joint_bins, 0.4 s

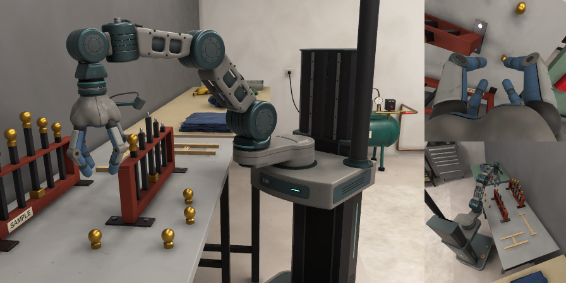R joints 12 -5 33 60 -1 87 -18, 678 -86 183, -1 0 -100, 97 22 -1, 54, tips 0 -37 158, 37 0 157, 0 37 158, -37 0 157. Torso joints 532. Base. Camera 1070 697 452, -66 -70 -26, -72 69 -3

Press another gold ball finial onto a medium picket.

129 117 164 123 136 96 124 87 128 128 128 128 128 128 128 128 128 128 128 128 129 128 128 128
